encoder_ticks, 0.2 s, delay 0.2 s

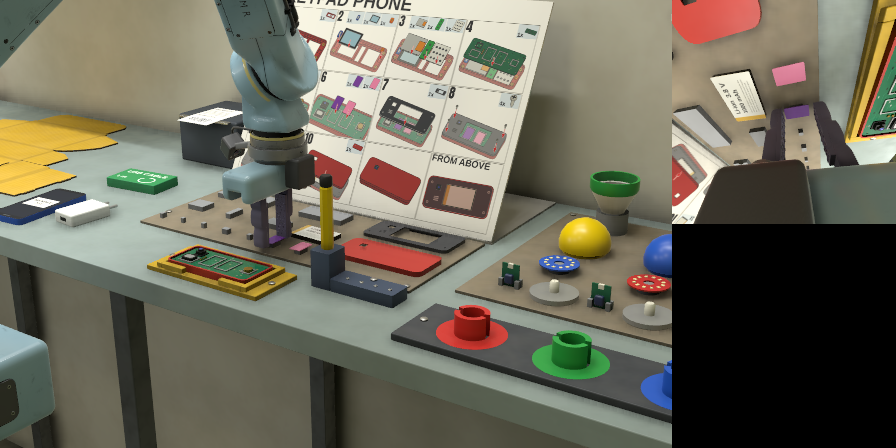R joints 35 43 30 112 -46 41 97, 523 -113 18, 0 0 -100, -100 0 0, 30. Torso joints 525. Base. Camera -332 -830 421, 76 56 -34, 59 -81 -2
2447,2533,2384,3320,1524,2512,3156,30,525,0,0,2048

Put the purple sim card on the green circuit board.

2447,2533,2384,3320,1523,2512,3156,24,525,0,0,2048
